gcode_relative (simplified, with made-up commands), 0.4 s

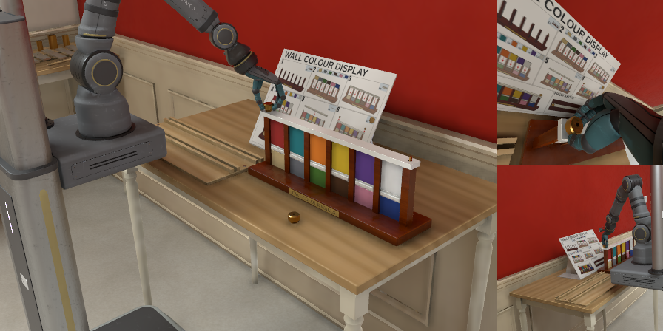R 416 -217 968, -1 1 -100, 78 -63 -1, 19, tips 9 24 104, 20 58 105, 5 54 104. Base. Camera -529 -1346 1461, 56 72 -41, 78 -63 -5

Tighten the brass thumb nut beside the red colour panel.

G91 G1 X-0.1 Y-0.4 Z0.4 A-0.3 B0.0 C-32.6 S4.2
M100 (thumb) 1.0 -0.3 0.6
